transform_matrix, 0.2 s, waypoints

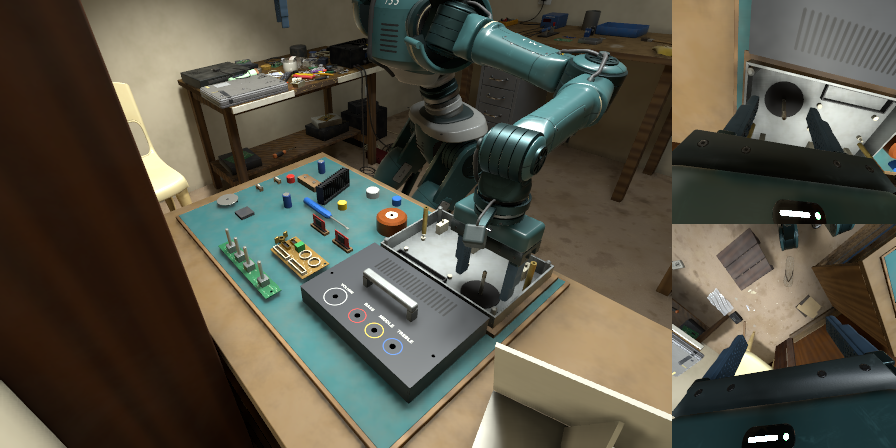R 357 -215 307, 0 0 -100, 0 100 0, 110. L 203 684 50, 1 0 -100, 41 -91 0, 67. Base. Camera 501 1058 477, -16 -80 -58, -97 24 -6
right matrix: -1.000 0.000 0.000 0.357 0.000 1.000 0.001 -0.215 0.000 0.001 -1.000 0.307; gripper: 0.110
left matrix: 0.910 0.414 0.008 0.203 0.414 -0.910 0.004 0.684 0.009 0.000 -1.000 0.050; gripper: 0.067
base: 0.000 0.000 0.000

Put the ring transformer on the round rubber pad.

left matrix: 0.899 0.438 0.008 0.204 0.438 -0.899 0.004 0.680 0.009 0.000 -1.000 0.090; gripper: 0.072
